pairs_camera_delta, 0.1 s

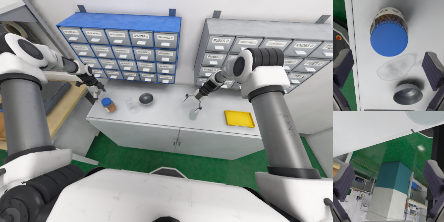R 153 -31 751, -54 64 55, 68 71 -15, 96. L -458 -102 792, 0 55 84, 3 -84 55, 96. Camera 767, 0 -55 -84

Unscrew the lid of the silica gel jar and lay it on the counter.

R: position x=+0 y=+0 z=+0 | L: position x=+0 y=+9 z=+14
